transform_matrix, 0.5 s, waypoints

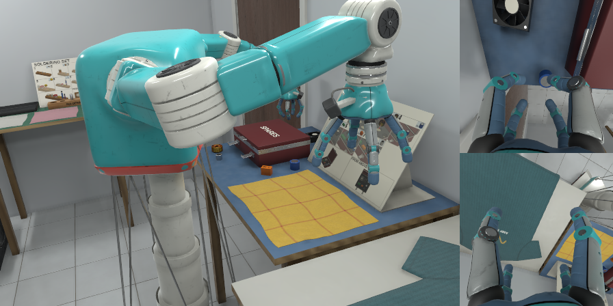R 438 -416 344, 0 0 -100, 0 100 0, 126, tips 0 -73 123, 72 0 123, 0 72 123, -72 0 123. L 410 679 86, 3 2 -100, -33 -94 -3, 49, tips 0 31 123, 31 0 123, 0 -31 123, -31 0 123. Base. Camera 275 -1046 620, -8 92 -37, 100 5 -7
right matrix: -1.000 0.000 -0.002 0.438 0.000 1.000 -0.003 -0.416 0.002 -0.003 -1.000 0.344; gripper: 0.126; thumb: 0.000 -0.073 0.123; index: 0.072 0.000 0.123; middle: 0.000 0.072 0.123; ring: -0.072 0.000 0.123
left matrix: 0.943 -0.331 0.026 0.410 -0.332 -0.943 0.022 0.679 0.018 -0.029 -0.999 0.086; gripper: 0.049; thumb: 0.000 0.031 0.123; index: 0.031 0.000 0.123; middle: 0.000 -0.031 0.123; ring: -0.031 0.000 0.123
base: 0.000 0.000 0.000

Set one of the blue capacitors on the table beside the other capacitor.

right matrix: -1.000 0.000 -0.001 0.438 0.000 1.000 -0.003 -0.416 0.001 -0.003 -1.000 0.344
left matrix: 0.926 -0.376 -0.005 0.398 -0.376 -0.926 -0.002 0.678 -0.004 0.004 -1.000 0.068; middle: 0.000 -0.032 0.123; ring: -0.032 0.000 0.123
